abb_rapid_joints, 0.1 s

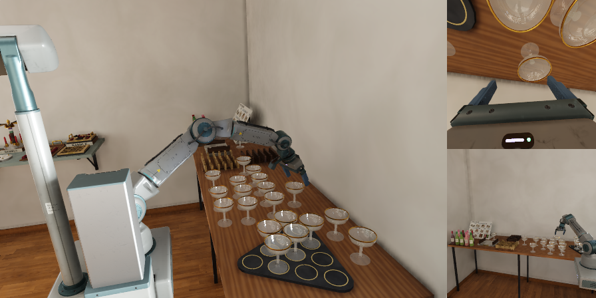R joints 57 57 -31 59 36 47 -19, 304 -719 157, 15 -40 -91, 94 33 1, 110. Torso joints 510. Base. Camera -855 -195 729, 94 -15 -31, -18 -98 -6
MoveAbsJ [57.1,56.5,-31.0,59.2,35.8,46.7,-19.0], vmax, fine, tool0;
g_MoveTo 109.7;
Set_torso [510.4];
Set_base [0.0,0.0,0.0];

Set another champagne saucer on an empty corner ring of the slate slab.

MoveAbsJ [57.0,60.6,-30.3,52.3,35.4,48.8,-17.3], vmax, fine, tool0;
